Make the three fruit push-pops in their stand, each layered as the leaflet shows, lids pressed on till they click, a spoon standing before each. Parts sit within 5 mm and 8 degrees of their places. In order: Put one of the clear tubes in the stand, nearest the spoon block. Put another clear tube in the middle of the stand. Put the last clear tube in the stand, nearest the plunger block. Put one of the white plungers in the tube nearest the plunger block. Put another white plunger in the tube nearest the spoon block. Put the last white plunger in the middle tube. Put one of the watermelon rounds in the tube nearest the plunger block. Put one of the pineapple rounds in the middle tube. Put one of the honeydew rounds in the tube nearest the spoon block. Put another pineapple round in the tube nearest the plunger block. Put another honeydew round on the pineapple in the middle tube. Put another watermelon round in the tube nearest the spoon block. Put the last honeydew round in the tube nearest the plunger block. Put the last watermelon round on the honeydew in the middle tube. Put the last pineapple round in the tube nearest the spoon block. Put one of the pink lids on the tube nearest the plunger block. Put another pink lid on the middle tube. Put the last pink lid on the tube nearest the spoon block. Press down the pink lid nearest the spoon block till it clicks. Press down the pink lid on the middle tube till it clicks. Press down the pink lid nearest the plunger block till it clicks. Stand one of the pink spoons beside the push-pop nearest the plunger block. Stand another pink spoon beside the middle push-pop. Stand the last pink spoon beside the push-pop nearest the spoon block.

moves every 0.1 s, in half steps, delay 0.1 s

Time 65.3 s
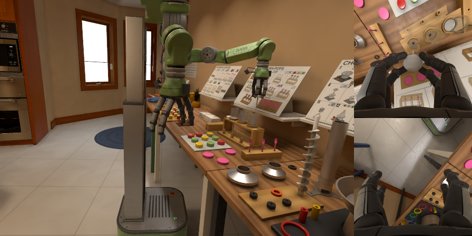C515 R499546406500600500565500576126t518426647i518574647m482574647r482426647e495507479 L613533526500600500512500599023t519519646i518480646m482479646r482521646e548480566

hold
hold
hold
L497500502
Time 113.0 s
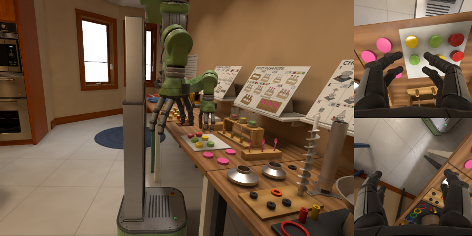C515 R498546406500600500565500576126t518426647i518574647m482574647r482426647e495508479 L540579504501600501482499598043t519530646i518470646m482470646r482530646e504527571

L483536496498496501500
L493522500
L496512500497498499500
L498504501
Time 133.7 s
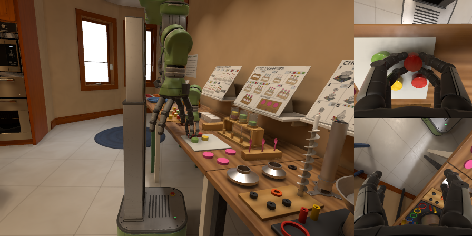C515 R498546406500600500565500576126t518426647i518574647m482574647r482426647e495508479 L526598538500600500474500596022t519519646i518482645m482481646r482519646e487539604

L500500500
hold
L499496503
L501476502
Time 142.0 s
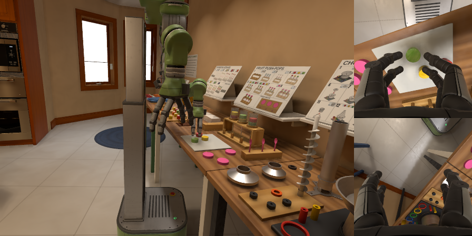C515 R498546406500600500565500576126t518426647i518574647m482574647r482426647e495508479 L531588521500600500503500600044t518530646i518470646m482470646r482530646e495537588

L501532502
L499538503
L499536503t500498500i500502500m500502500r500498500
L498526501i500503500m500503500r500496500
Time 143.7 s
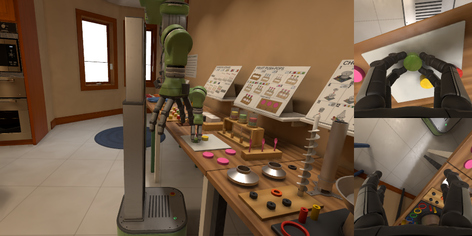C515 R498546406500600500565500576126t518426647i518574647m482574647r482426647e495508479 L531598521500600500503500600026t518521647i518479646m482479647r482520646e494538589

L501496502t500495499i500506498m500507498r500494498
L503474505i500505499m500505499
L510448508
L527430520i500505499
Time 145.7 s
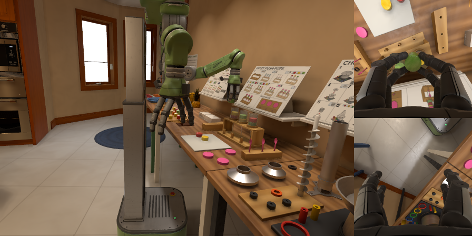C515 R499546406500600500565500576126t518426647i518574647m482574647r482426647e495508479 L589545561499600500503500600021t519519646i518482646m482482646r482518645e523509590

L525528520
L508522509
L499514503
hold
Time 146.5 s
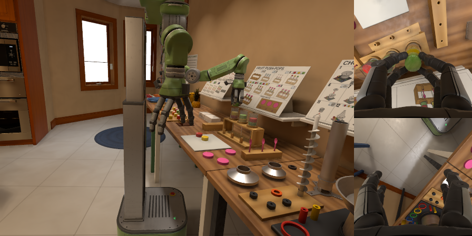C515 R499546406500600500565500576126t518426647i518574647m482574647r482426647e495508479 L597551566500600500503500600021t519519646i518482646m482482646r482518646e528513591

L498510504i501503499m501504499r501496499
L497520502i501503499m501504499r501496499e496508500
L498520501i501503499m501504499r501497499e496506500
L498514501i501503499m501503499r501497499e496504500
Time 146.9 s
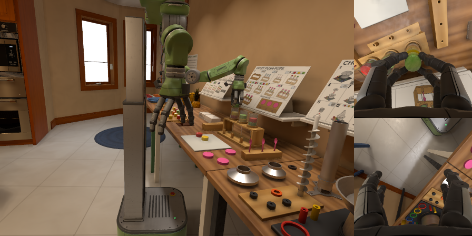C515 R499546406500600500565500576126t518426647i518574647m482574647r482426647e495508479 L597554566500600500503500600021t519519646i518482646m482482646r482517646e528514591

Lt500499500i500501500m500501500r500499500
L497500502t500501500i500499500m500499500r500501500
Lt500502500m500499500
Lt500502500i500498500m500498500r500502500
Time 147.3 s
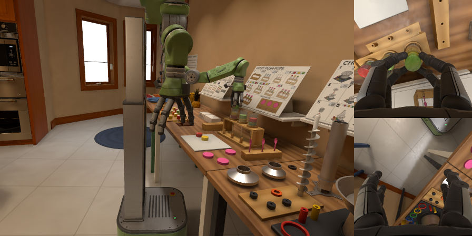C515 R499546406500600500565500576126t518426647i518574647m482574647r482426647e495508479 L597556566500600500503500600023t519520646i518481646m482481646r482518646e527515591

Lt500503500i500497500m500497500r500503500
Lt500505500i500494500m500493500r500508500
Lt500507500i500492500m500492500r500510500
Lr500507500
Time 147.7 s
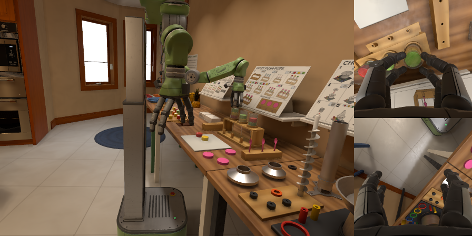C515 R499546406500600500565500576126t518426647i518574647m482574647r482426647e495508479 L597556566500600500503500600032t519524646i518477646m482476646r482524646e527515591

hold
hold
hold
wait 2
L487478499500506500500t500501500i500499500m500498500r500501500
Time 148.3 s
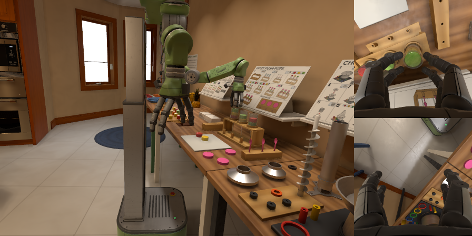C515 R499546406500600500565500576126t518426647i518574647m482574647r482426647e495508479 L597556566500600500503500600041t519528646i518472646m482472646r482529646e527515591

L471458492500512500500
L440462481500516500500t500501500r500501500
L413480473500520500500
L401506469500526500500
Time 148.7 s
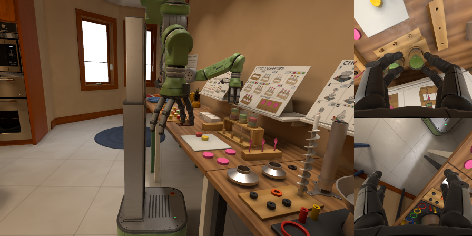C515 R499546406500600500565500576126t518426647i518574647m482574647r482426647e495508479 L588549563501600500512500599043t519529646i518471646m482470646r482529646e522512591

L400528467501528502500
L404544469501530502500
L409554471499532503500
L413562473499532503500
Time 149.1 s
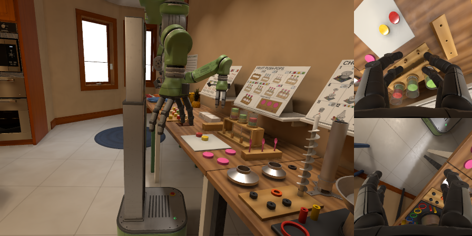C515 R498546406500600500565500576126t518426647i518574647m482574647r482426647e495508479 L567555556501600500533499594043t519530646i518471646m482470646r482530646e507518593

L416566473499532503500
L419570474498532501500
L425574477498528501500
L438576481500524500500
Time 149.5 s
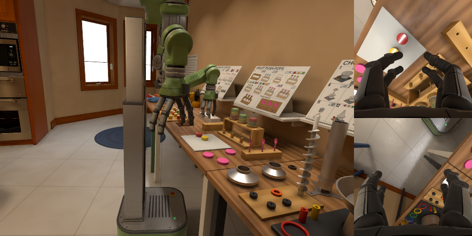C515 R498546406500600500565500576126t518426647i518574647m482574647r482426647e495508479 L549570550501600500555500584043t519530646i518471646m482470646r482530646e494527598

L449574483500520500500
L466560491498514501500
L483542496498510501500
L493526500
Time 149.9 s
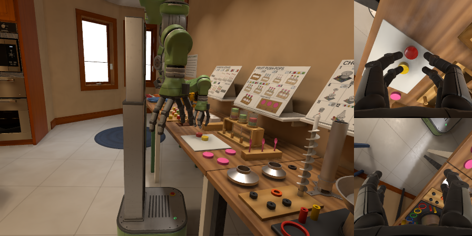C515 R498546406500600500565500576126t518426647i518574647m482574647r482426647e495508479 L540585546500600501565499576043t519530646i518471646m482470646r482530646e489532602

L496514500498502501500
L498506501
hold
hold
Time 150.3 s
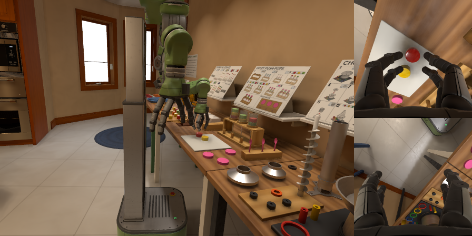C515 R498546406500600500565500576126t518426647i518574647m482574647r482426647e495508479 L539588546500600500567500575043t519530646i518471646m482470646r482530646e488533603

hold
L499516503
L499532503499502498500
L501538502
L498536501500500500500t500498500i500502500m500503500r500498500
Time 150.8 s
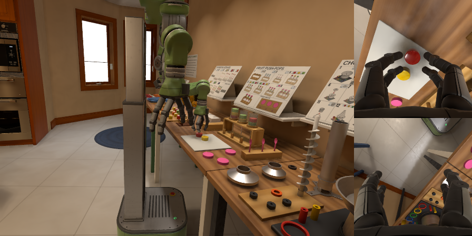C515 R498546406500600500565500576126t518426647i518574647m482574647r482426647e495508479 L539592546500600500567500574043t519530646i518471646m482470646r482530646e488534603

L498526501t500497499i500504499m500505499r500495499
L498516501t500498500i500501500m500502500r500498500
L498508501t500498500i500503500m500503500r500497500
Lt500496499i500506499m500506499r500494499
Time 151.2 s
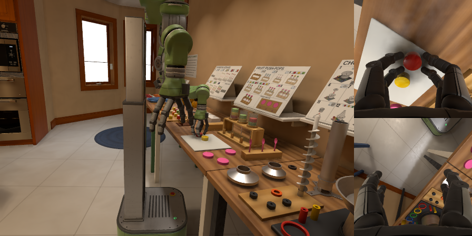C515 R498546406500600500565500576126t518426647i518574647m482574647r482426647e495508479 L539598546500600500567500574038t519527646i518473646m482473646r482527646e488535603

Lt500501500i500499500m500499500r500501500
Lt500499501i500500501m500501501r500499501
Lt500494501i500502501m500503501r500497501
Lt500490500i500509500
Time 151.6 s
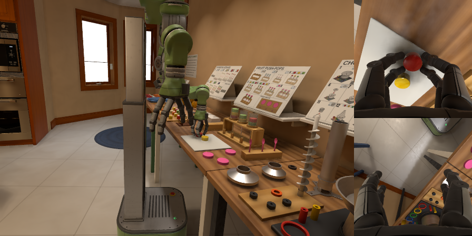C515 R498546406500600500565500576126t518426647i518574647m482574647r482426647e495508479 L539598546500600500567500574036t519526646i518474646m482475646r482525646e488535603

Lt500495500i500504500m500505500r500495500
Lt499500500i500499500m500505500r500495500
Lt500497499i500503499m500505498r500496499
Lt500495499i500506499m500506498r500495498
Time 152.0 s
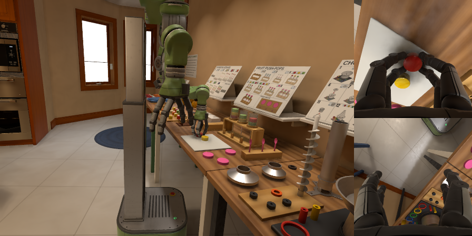C515 R498546406500600500565500576126t518426647i518574647m482574647r482426647e495508479 L539598546500600500567500574025t519520647i518479646m482479647r482521647e488535603

Li500505499m500504498r500497498
hold
Lt500497499m500504499
hold
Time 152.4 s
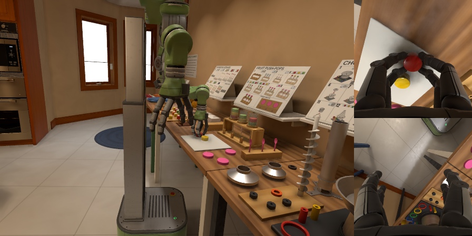C515 R498546406500600500565500576126t518426647i518574647m482574647r482426647e495508479 L539598546500600500567500574023t519518647i518480646m482480646r482519646e488535603

L501496502
L504474502500498500500
L508448502500496500500
L525428503500492500500
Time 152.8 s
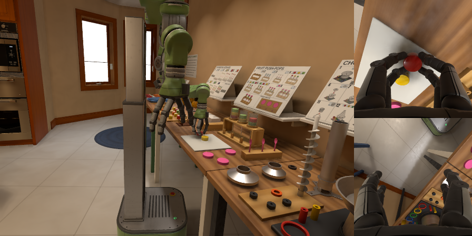C515 R498546406500600500565500576126t518426647i518574647m482574647r482426647e495508479 L540594546500600500566500575023t519518647i518480646m482480646r482520646e488535603

L544416502500488500500r500496499
L558412501500486500500t500496498i500505498m500505498
L565416501500486500500m500506498
L572420501501484502500
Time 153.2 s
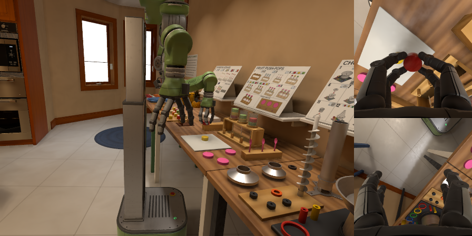C515 R498546406500600500565500576126t518426647i518574647m482574647r482426647e495508479 L550576546500600499559500580022t519518646i518480646m482480646r482519646e493531598

L577424500501482502500t499497499i500504499m500504499
L579426501502482499500t499498499i500503499m500503499r500497499
L582430502502482499500
L585434502500482500500
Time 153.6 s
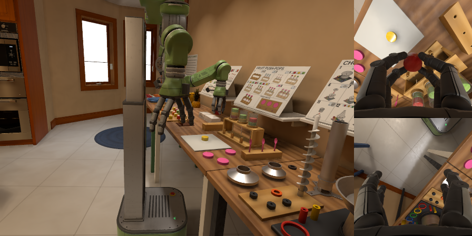C515 R499546406500600500565500576126t518426647i518574647m482574647r482426647e495508479 L567560546500600500548500588022t519518646i518480646m482480646r482519646e506523590

L588438503499482498500
L590446503501484497500
L592456502502484499500t500497499i500504499
L589478502499486498500t500496499m500504499r500496499
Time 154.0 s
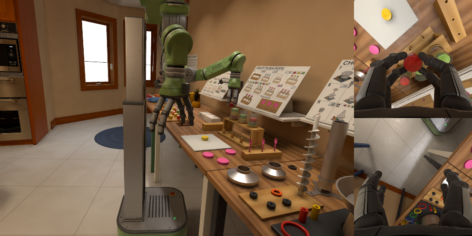C515 R499546406500600500565500576126t518426647i518574647m482574647r482426647e495508479 L587548546500600500537500593022t519518646i518480646m482480646r482519646e522512584

L584500501499488498500i500505499m500505499
L559516502499492498500
L530522502498496497500
L508520502
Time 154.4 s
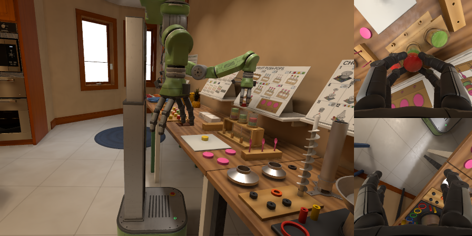C515 R499546406500600500565500576126t518426647i518574647m482574647r482426647e495508479 L603548546499600500529500596022t519518646i518480646m482480646r482519646e537506580

L501512502501498497500
L498506501t500497499i500503499m500503499r500497499
L497504502499500498500
Lr500497500e493468504
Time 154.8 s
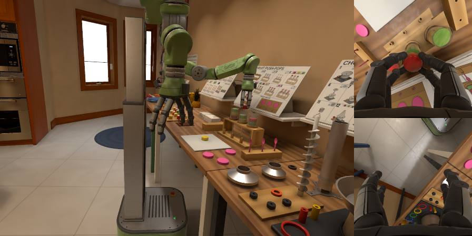C515 R498546406500600500565500576126t518426647i518574647m482574647r482426647e495508479 L604551546500600500528500596022t519518646i518480646m482480646r482519646e538508580

hold
L498500501
L498508501
L498518501
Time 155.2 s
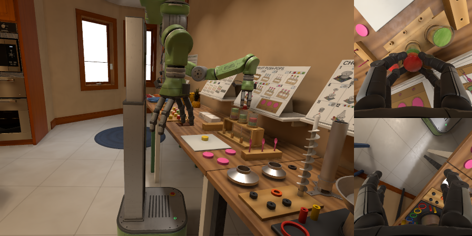C515 R499546406500600500565500576126t518426647i518574647m482574647r482426647e495508479 L604552546500600500528500596022t519518646i518480646m482480646r482519647e537509580

L499520503
L498514504t499498499i500503499m500502499r500498499
Lt500499500i500501500m500501500r500499500
Lt500501500i500499500m500499500r500501500
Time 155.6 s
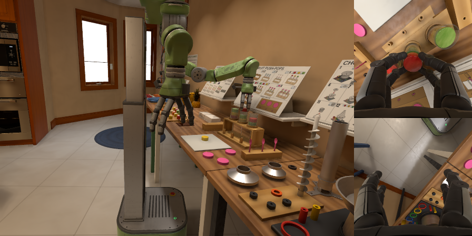C515 R499546406500600500565500576126t518426647i518574647m482574647r482426647e495508479 L604556546500600500528500596022t519518646i518480646m482480646r482519646e537510580

L498498501t500501500m500499500r500502500
Lt500502500i500498500m500498500r500502500
Lt500503500i500497500m500497500r500503500
Lt500507500i500494500m500494500r500506500
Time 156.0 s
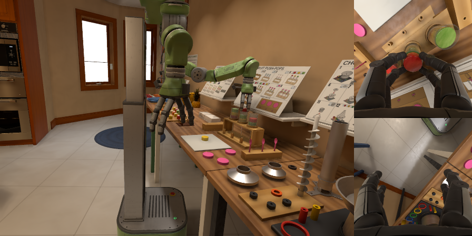C515 R499546406500600500565500576126t518426647i518574647m482574647r482426647e495508479 L604556546500600500528500596026t519520646i518478646m482478646r482522647e537510580

Lt500507500i500494500m500494500r500507500
Lr500505500
hold
Lt499501500
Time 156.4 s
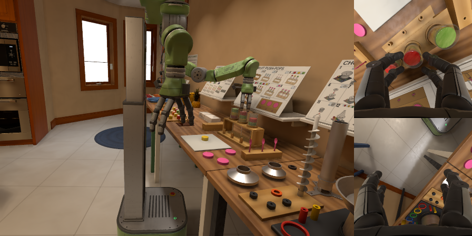C515 R499546406500600500565500576126t518426647i518574647m482574647r482426647e495508479 L604556546500600500528500596040t519528646i518472646m482472646r482528647e537510580

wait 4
L497498502
hold
hold
L484478498t500502500i500498500m500498500r500501500
L468460495
L439466487500502500500m500499500r500501500
L412484478500504500500r500501500
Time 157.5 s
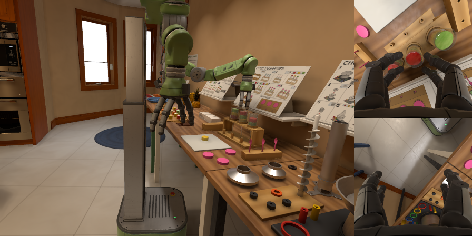C515 R499546406500600500565500576126t518426647i518574647m482574647r482426647e495508479 L601551546501600500528500596043t518530646i518471646m482470647r482529647e535510580

L399508477501504502500
L399530477501504502500
L404546477501506502500
L409554478
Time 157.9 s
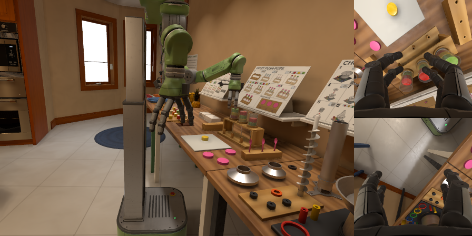C515 R498546406500600500565500576126t518426647i518574647m482574647r482426647e495508479 L582552541501600500531500595044t518530646i518470646m482470647r482530647e521516582

L415560479499504503500
L418564480498506501500
L419568481500506500500
L423572483
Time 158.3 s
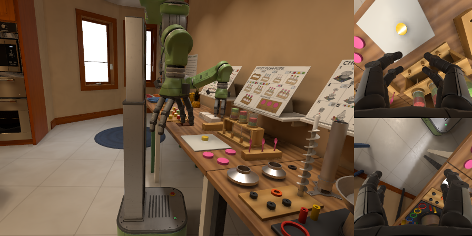C515 R499546406500600500565500576126t518426647i518574647m482574647r482426647e495508479 L563565535501600500535500594044t518530646i518470646m482470647r482530647e508526585

L434572486498504501500
L446570487
L466556491498502501500
L482540498
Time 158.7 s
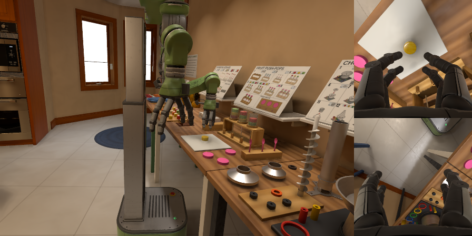C515 R498546406500600500565500576126t518426647i518574647m482574647r482426647e495508479 L548583531500600500537500593044t518530646i518470646m482470647r482530647e499534590

L491526501
L497514502
L498504501
hold
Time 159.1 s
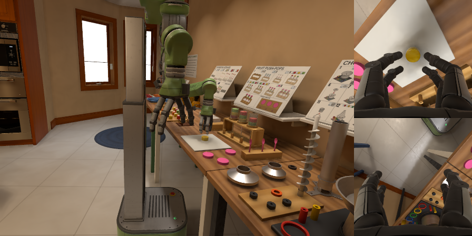C515 R499546406500600500565500576126t518426647i518574647m482574647r482426647e495508479 L546588531500600500538500593044t518530646i518470646m482470647r482530647e498535591

hold
L499516503
L499534503
L499540503
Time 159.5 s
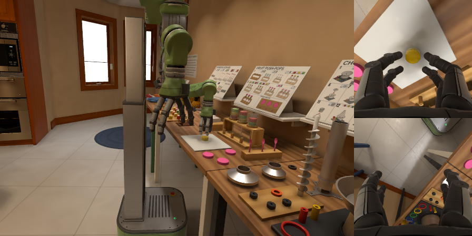C515 R498546406500600500565500576126t518426647i518574647m482574647r482426647e495508479 L546591531500600500538500593044t518530646i518470646m482470647r482530647e498535591

L500536500t500498500i500502500m500502500r500498500
L498526501i500504500m500504499r500495499
L498514501t500496499i500507499m500507499r500492498
L499506503t500499500i500501500m500501500r500499500
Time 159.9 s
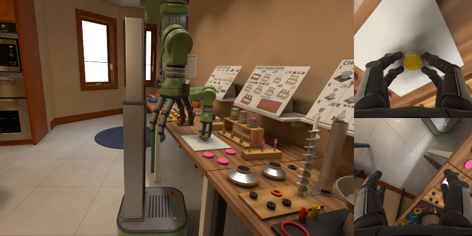C515 R499546406500600500565500576126t518426647i518574647m482574647r482426647e495508479 L546597531500600500538500593040t518528646i518472646m482473646r482527646e497536591

Lr500502501
Li500498501
Lt500498500i500502500m500502500r500498500
Lt500492500i500508500m500508500r500491500
Lt500497500i500502500m500501500r500498500
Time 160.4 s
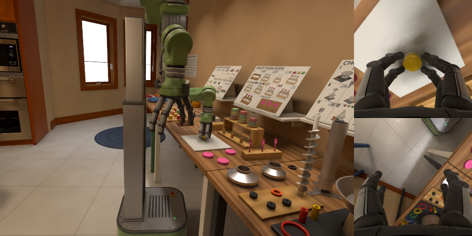C515 R498546406500600500565500576126t518426647i518574647m482574647r482426647e495508479 L546598531500600500538500593038t518527646i518473646m482474646r482526647e497536591

Lt500496499i500507498m500506498r500493498
Lt500499500i500502500m500501500r500498500
Lt500496501i500504501m500503501r500496501
Li500498501m500497501r500502501
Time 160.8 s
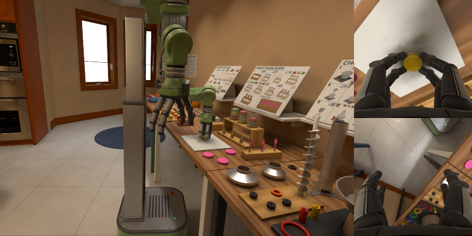C515 R498546406500600500565500576126t518426647i518574647m482574647r482426647e495508479 L546598531500600500538500593027t518522646i518479646m482479645r482520646e497536591

Lt501500500i500502499m500501500r500498499
Lt500497498i500507497m500506498r500493497
Lt500499498i500506498m500505498r500495498
Li500504499m500503499
